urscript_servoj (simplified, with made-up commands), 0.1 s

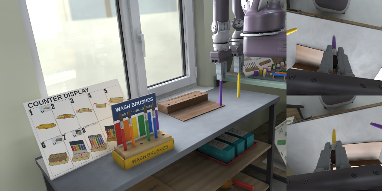R joints -24 29 31 121 -3 -1 27, 306 -81 230, 1 1 -100, 1 100 1, 13. L joints -27 23 41 112 0 3 27, 303 66 227, 0 0 -100, 0 100 0, 13. Torso joints 847. Base. Camera -349 993 502, 78 -56 -29, -61 -79 -11
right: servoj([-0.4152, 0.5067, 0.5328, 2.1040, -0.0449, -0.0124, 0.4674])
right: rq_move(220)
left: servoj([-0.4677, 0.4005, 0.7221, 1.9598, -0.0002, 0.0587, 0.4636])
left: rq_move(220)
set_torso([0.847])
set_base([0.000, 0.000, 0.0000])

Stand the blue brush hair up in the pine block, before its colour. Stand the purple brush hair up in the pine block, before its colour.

right: servoj([-0.4184, 0.5013, 0.5469, 2.0945, -0.0308, -0.0121, 0.4555])
right: rq_move(231)
left: servoj([-0.4565, 0.3953, 0.7280, 1.9644, 0.0317, 0.0514, 0.4207])
left: rq_move(231)
set_base([-0.003, 0.016, -0.0001])
